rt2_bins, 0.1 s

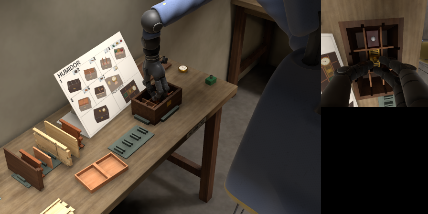R 730 -91 76, -9 0 -100, -100 3 9, 5, tips 0 -14 175, 15 21 179, -15 7 175. Base. Camera -328 948 1175, 55 -56 -62, -71 -70 0

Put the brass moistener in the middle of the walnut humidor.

0 128 128 128 128 128 128 227 128 126 129 128 127 128 128 129 129 128 128 128
